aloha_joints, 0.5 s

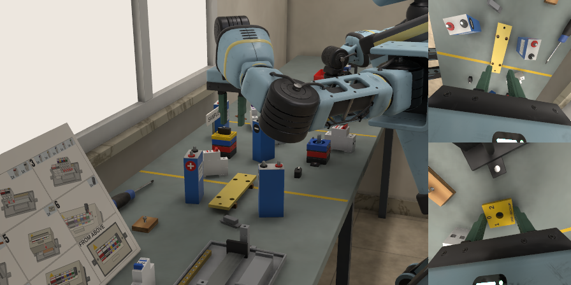R joints 117 55 -104 112 -94 78 -39, 463 -269 876, 0 1 -100, -99 -10 0, 58. L joints 113 79 -66 117 -81 110 -37, 392 416 1060, 0 1 -100, 97 25 1, 33. Torso joints 420. Base. Camera -373 1483 1470, 57 -75 -34, -80 -60 -2
[1.968, 1.383, -1.150, 2.039, -1.410, 1.912, -0.638, 0.30, 2.034, 0.955, -1.809, 1.949, -1.638, 1.357, -0.672, 0.53, 0.420, 0.000, 0.000, 0.000]

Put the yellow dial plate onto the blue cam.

[1.968, 1.384, -1.150, 2.040, -1.410, 1.911, -0.638, 0.30, 2.086, 0.965, -1.769, 1.968, -1.581, 1.423, -0.673, 0.43, 0.420, 0.000, 0.000, 0.000]
